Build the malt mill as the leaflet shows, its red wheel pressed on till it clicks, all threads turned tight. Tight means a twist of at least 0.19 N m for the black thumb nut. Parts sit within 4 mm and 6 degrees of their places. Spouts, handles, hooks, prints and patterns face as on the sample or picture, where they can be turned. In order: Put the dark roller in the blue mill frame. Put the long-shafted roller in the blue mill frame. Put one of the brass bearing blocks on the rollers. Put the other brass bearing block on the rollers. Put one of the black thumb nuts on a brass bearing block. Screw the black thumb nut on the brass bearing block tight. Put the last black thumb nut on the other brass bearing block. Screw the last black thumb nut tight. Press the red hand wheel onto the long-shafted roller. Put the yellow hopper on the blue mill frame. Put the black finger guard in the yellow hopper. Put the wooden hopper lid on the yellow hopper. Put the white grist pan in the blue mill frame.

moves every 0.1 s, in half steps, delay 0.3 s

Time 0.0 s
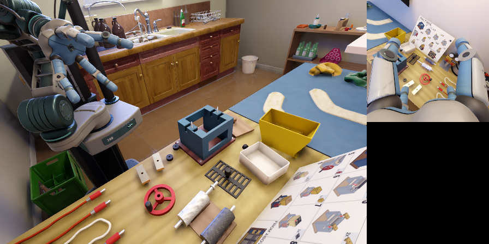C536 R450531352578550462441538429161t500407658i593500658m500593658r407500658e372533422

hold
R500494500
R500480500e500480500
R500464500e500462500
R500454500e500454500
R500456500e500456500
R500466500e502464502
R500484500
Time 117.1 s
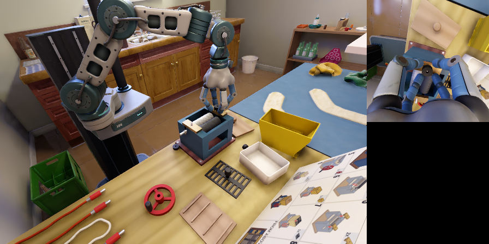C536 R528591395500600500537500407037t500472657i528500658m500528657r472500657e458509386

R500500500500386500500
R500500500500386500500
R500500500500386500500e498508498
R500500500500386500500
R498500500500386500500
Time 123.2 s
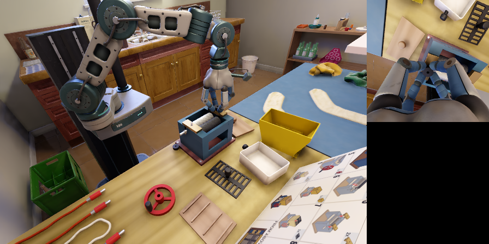C536 R528592395500600501404500473020t500481657i519500657m500520657r480500657e458509386

R498496500500486500500t500498500i502500500m500502500r498500500
R500498500500476500500t500496500i504500500m500504500r496500500
R500498500500442500500t500494499i507500499m500506499r494500499
R500500500500406498500t500494500i507500499r494500500
R498500500500388498500i505500500r497500501
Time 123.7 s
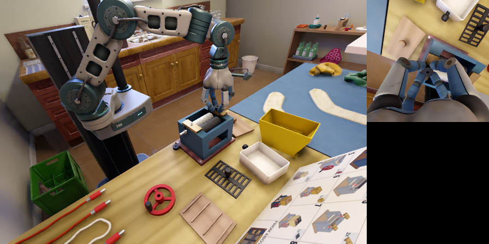C536 R527592395500600500406500465025t500479657i521500658m500522658r478500657e458509386

R498500498500386500500r499500501
R500500500500386500500m500501501e498508498
R502500500500386500500
R500500500500386500500
R500500500500384500500
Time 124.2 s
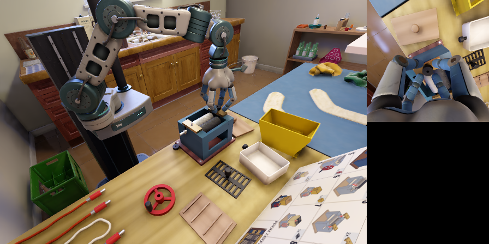C536 R527591395500600500466500406036t500473657i528500657m500527657r472500657e458509386

R500500500502384500500
R500500500502386498500
R500500500500386498500
R500500500500386500500e498508498
R500500500500386500500
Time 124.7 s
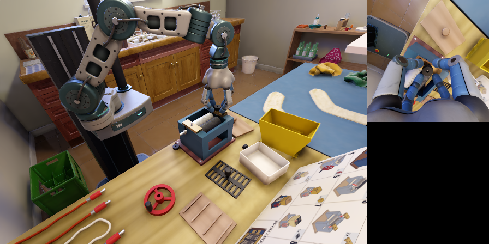C536 R527591395500600501565501424037t500473657i528500657m500528658r472500657e458509385

R500500498500386500500
R500500500500386500500
R500500500500386498500
R500500500500386498500
R498500500500386500500e498506500
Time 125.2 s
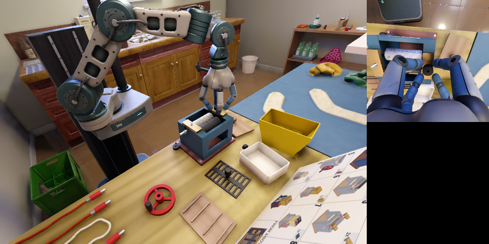C536 R528592395500600501596500527037t500473657i528500657m500528658r472500657e458510385

R500500502500384500500
R500500500500384498500
R500498500500386498500
R500500500500386498500
R500500500500386500500e500510500
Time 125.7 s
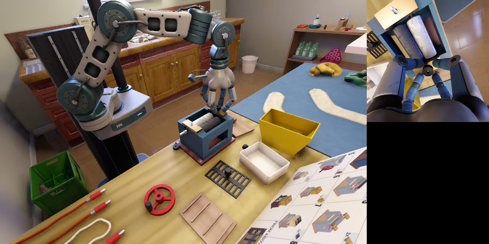C536 R528592395499600501534499594037t500473657i528500657m500528658r472500657e458511385

R500500500500386500500
R500500500500386498500
R500500500500386498500
R498500500500386498500
R500498500500392498500
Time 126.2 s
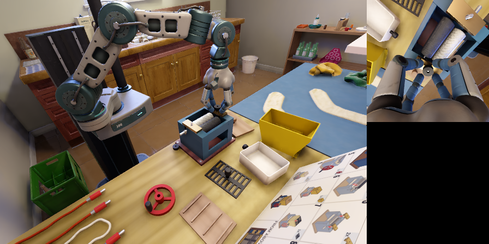C536 R528592395499600501437499577037t500473657i528500657m500528658r472500657e458512385

R500498500500432500500
R500500500500474500500
hold
hold
hold
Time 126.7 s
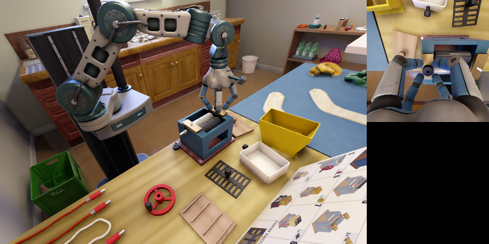C536 R527591395499600500400499506037t500473657i528500657m500528658r472500657e458511386

R500500500500504500500t500504501i495500500m500494500r505500500
R500500500500508500500
R500500500500514500500t500505500i495500500m500494500r505500500
R500500500500524500500t500506500i495500500m500494500r505500500
R500500500500558500500t500506500i495500500m500494500r505500500e502506500
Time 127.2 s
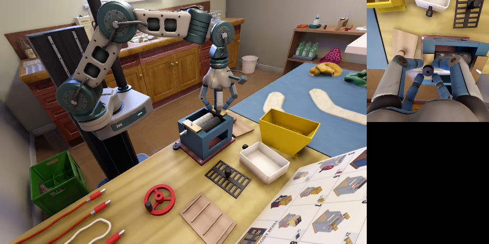C536 R527592395500600500400500507033t500474658i526500657m500526658r474500658e458511386

R500500500500594500500t500505500i495500500m500499499r505500500
R500500500500612500500t500504498i495500498m500493497r505500498
R500500500500614502500t500511494i485500492m500481490r517500491
R500500500500614502500t500518490i474500485m500471484r527500484
R500500500500614502500t500520489i471500482m500469481r529500482e500504498
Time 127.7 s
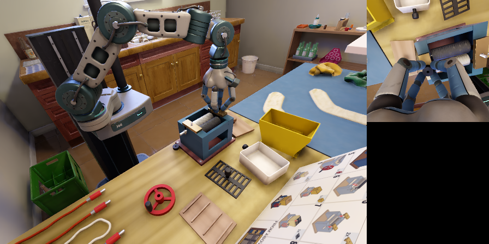C536 R527592395500600500423500564023t500480658i521500658m500522658r479500658e457511386

R500498500498616500500t500519489
R500498500498616500500
R500498500500614500500
R500498500500614500500
R502498500500614502500e500502498
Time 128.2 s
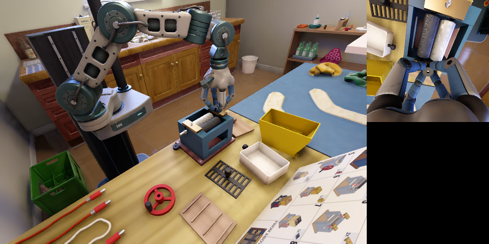C536 R527592395500600500507500600020t500481657i519500657m500520658r481500657e458511386

R502498500500614502500
R502498500500614500500
R502498500500616500500
R502498500500616500500e498504498
R502498500500614500500
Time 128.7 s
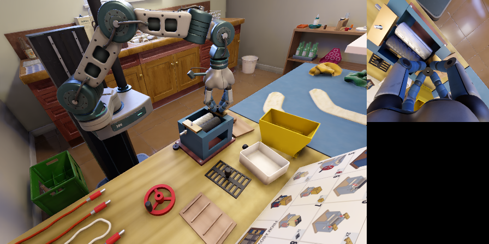C536 R527592395499600501589500545020t500481657i520500657m500520658r481500657e458511386

R502498500500614500500
R502498498500614500500
R502498498500616500500
R502498498500616500500
R502498498500614500500
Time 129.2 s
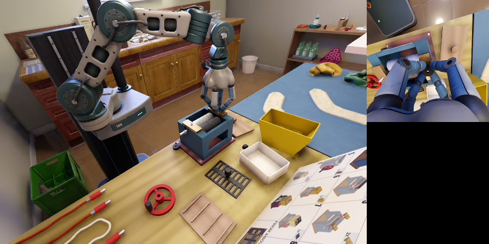C536 R527592395500600501584501446020t500481657i519500657m500520657r481500657e458510386

R502496498500614500500e498504498
R500496498500616500500
R500496498500616500500
R500498498500614500500
R500496498500614500500
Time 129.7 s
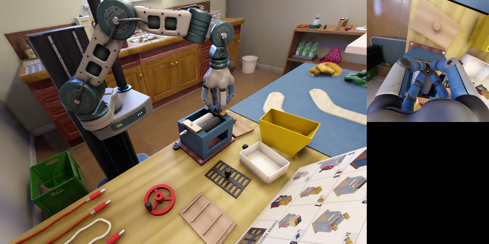C536 R527592395500600500495500400020t500481657i519500657m500520657r481500657e458510386

R500496498500616500500
R500496498500608500500
R500496498500568500500
R500496498500526500500
hold
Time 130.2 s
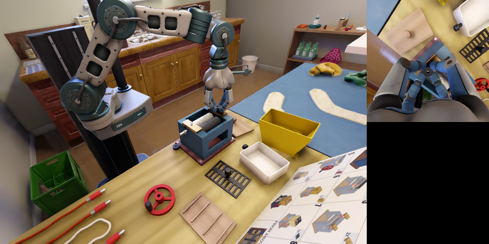C536 R527592395500600500411500454020t500481657i519500657m500520658r481500657e458509386

hold
R500496498500496500500t500514493i479500488m500477488r522500488
R500496498500492500500t500505498i492500497m500492497r508500497
R500496498500484500500t500499500i501500500m500501500r499500500e496504498
R500498500500474500500t500497500i503500500m500503500r497500500
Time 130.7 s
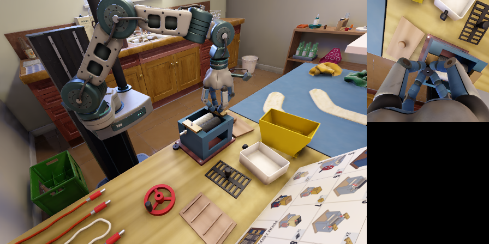C536 R527592395499600501404500472020t500481657i519500657m500520658r480500657e458509386

R500498500500440498500t500495499i505500499m500505499r496500499
R500498500500406498500t500493500i507500500m500507499r494500499
R498500500500388500500r494500499
R500500500500384500500t500497501i503500501m500503500r497500500e498510498
R500500500500384500500i501500500
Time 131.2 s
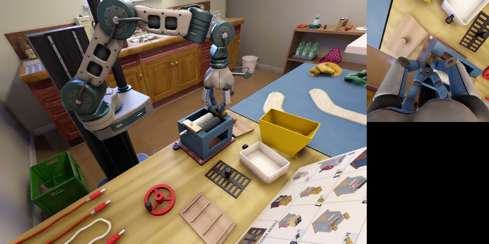C536 R528591395500600500424500435031t500475657i524500657m500525658r475500657e458509386

R498500498502386500500
R500500500502386500500
R500500500500386500500
R500500500500386500500
R500500500500386500500
